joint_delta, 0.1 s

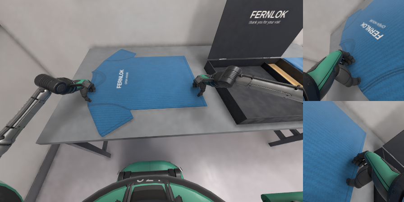R joints 79 73 -89 111 46 -49 55, 529 -294 16, 2 0 -100, 100 1 2, 55, tips 14 11 124, 21 82 125, 4 82 125, -12 83 122, -28 84 109. L joints 16 50 -10 113 35 -69 26, 517 315 16, 2 0 -100, -100 -1 -2, 55, tips 15 -12 124, 21 -82 126, 4 -82 125, -12 -82 122, -27 -85 109. Torso joints 221. Base. Camera 143 -4 461, 58 -3 -81, -5 -100 1

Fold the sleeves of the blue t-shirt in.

R497498498497497503502499t500500500i500500500r500500500l500500500 L501498497496498502499501t501499500i500500500m500499500r500500500l500500500 B500500500
